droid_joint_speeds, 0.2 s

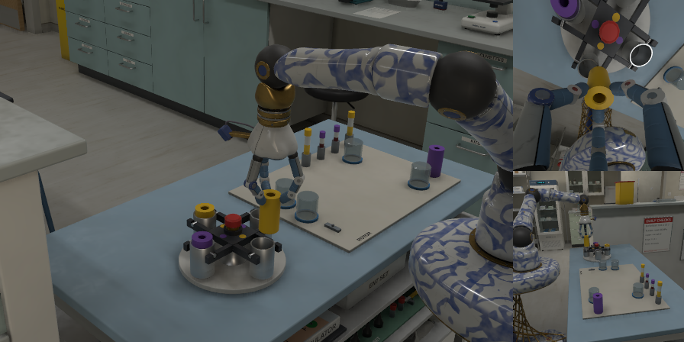R joints -91 52 -81 96 52 79 91, 417 302 182, 1 -1 -100, 0 -100 1, 32, tips 0 -23 145, 21 13 145, -22 12 145. Torso joints 527. Base. Camera -310 1124 764, 61 -66 -44, -72 -69 3

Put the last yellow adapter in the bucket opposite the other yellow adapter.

[-0.05, 0.08, 0.09, -0.13, 0.05, 0.01, 0.20, 0.87, 0.000, 0.000, 0.000, 0.000, 0.000, 0.000, 0.000, 0.000, 0.000, 0.000, 0.000, 0.000, 0.00]
